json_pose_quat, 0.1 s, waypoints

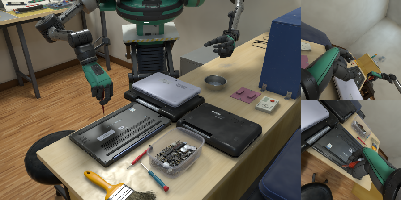R 529 -232 95, -9 -16 -98, 72 67 -17, 9, tips 16 33 124, 24 59 125, 6 56 124, -10 43 56, -22 42 51. L 363 211 207, 37 -93 -2, -93 -36 -3, 42, tips 15 -18 124, 23 -75 126, 6 -75 125, -10 -40 66, -21 -39 60. Base. Camera 1373 -137 584, -85 8 -51, 11 99 -2
{"right": {"position": [0.529, -0.232, 0.095], "rotation": [0.010, -0.398, -0.913, 0.091], "gripper": 0.009, "thumb": [0.016, 0.033, 0.124], "index": [0.024, 0.059, 0.125], "middle": [0.006, 0.056, 0.124], "ring": [-0.010, 0.043, 0.056], "little": [-0.022, 0.042, 0.051]}, "left": {"position": [0.363, 0.211, 0.207], "rotation": [0.385, 0.584, -0.412, 0.584], "gripper": 0.042, "thumb": [0.015, -0.018, 0.124], "index": [0.023, -0.075, 0.126], "middle": [0.006, -0.075, 0.125], "ring": [-0.010, -0.040, 0.066], "little": [-0.021, -0.039, 0.060]}, "base": [0.000, 0.000, 0.000]}

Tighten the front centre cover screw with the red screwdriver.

{"right": {"position": [0.530, -0.230, 0.096], "rotation": [-0.009, -0.175, -0.981, 0.087], "gripper": 0.001, "thumb": [0.019, 0.049, 0.119], "index": [0.021, 0.048, 0.122], "middle": [0.006, 0.051, 0.123], "ring": [-0.010, 0.044, 0.056], "little": [-0.021, 0.042, 0.050]}, "left": {"position": [0.363, 0.211, 0.206], "thumb": [0.015, -0.018, 0.125], "ring": [-0.010, -0.041, 0.066]}, "base": [0.000, 0.000, 0.001]}
